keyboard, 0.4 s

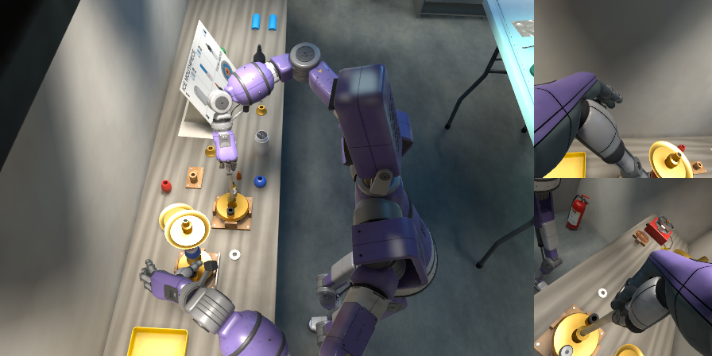R -93 1244 954, -1 100 1, 17 1 -99, 3, tips 14 34 124, 23 48 125, 5 56 124, -10 43 56. L -201 1048 514, -3 64 77, 100 0 4, 96, tips 15 12 123, 21 -106 124, 4 -106 125, -13 -107 122. Base. Camera 1522, 1 81 59, 100 -2 0

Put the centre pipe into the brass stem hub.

R> a3 s2 e41 x3
